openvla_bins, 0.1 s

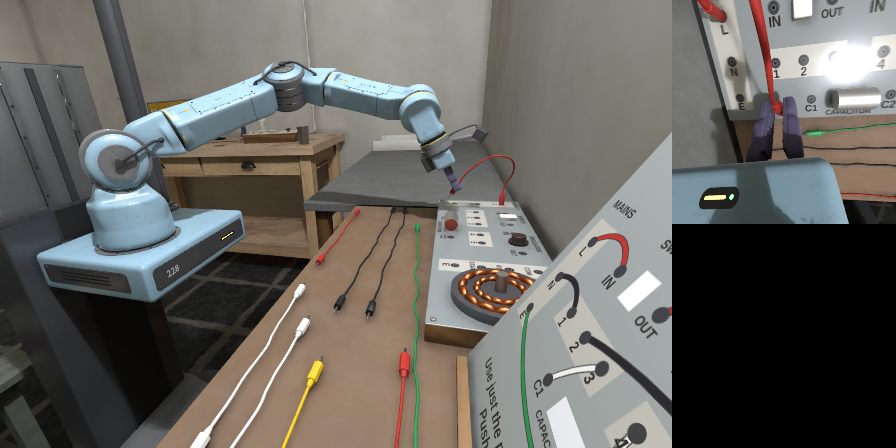R 277 -90 762, 50 83 23, -20 37 -91, 11. Base. Camera 304, -7 -93 -35

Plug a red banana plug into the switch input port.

134 126 125 125 133 115 0 128 128 128
